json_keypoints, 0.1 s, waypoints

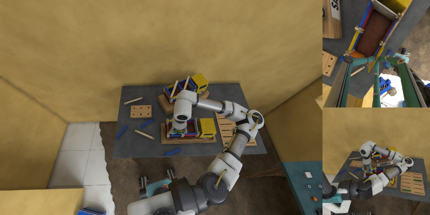R 369 -194 977, 2 0 -100, -97 23 -2, 1, tips 0 -8 199, 5 4 199, -4 4 199. Base. Camera 105 -26 1811, 48 -13 -87, -26 -97 0
{"arm": {"points": [367.3, -193.6, 1096.7, 379.5, -196.5, 976.9, 359.5, -191.8, 976.5], "thumb": [0.0, -8.3, 198.9], "index": [4.8, 3.9, 198.6], "middle": [-4.0, 3.8, 199.0]}, "base": [0.0, 0.0, 0.000]}

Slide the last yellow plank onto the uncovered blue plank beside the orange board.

{"arm": {"points": [368.8, -193.7, 1088.2, 380.7, -196.6, 968.4, 361.2, -192.0, 968.0], "thumb": [0.0, 2.2, 195.3], "index": [-6.2, -3.3, 193.6], "middle": [7.7, -4.4, 193.4]}, "base": [-0.1, -0.8, 0.000]}
